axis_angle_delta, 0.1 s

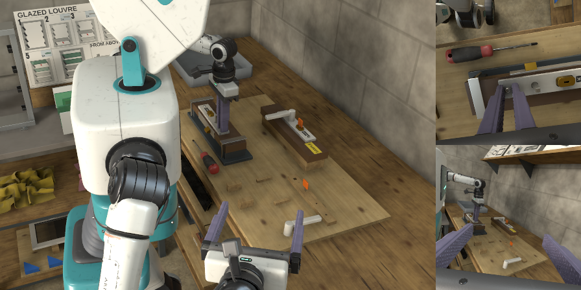R 266 -304 311, 42 90 -7, 91 -42 5, 128. L 331 349 99, 0 1 -100, -18 98 1, 15. Base. Camera 48 -974 933, 16 81 -56, 98 -20 0

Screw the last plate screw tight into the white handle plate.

right position: 0.0 0.0 0.0; rotation: -0.02 -0.17 -0.98 0.2
left position: 0.0 0.0 0.0; rotation: -0.01 -0.03 1.00 26.5
base: 0.0 0.0 0.0
